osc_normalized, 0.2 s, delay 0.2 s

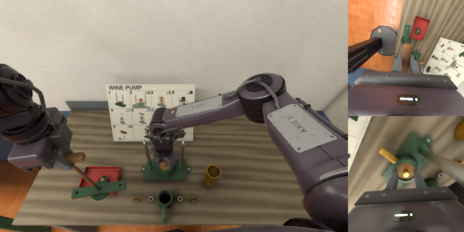R 449 -34 76, -1 0 -100, -82 -57 1, 42. L 346 200 412, 0 0 -100, 100 -1 0, 19. Base. Head -10 50. Camera 133 -12 777, 63 -12 -77, -18 -98 0

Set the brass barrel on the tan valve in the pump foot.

[-0.032, -0.002, 0.249, 0.000, 0.000, 0.000, 0.24, 0.000, 0.000, 0.000, 0.000, 0.000, 0.000, 1.00, 0.000, 0.000, 0.000, 0.000, 0.000]
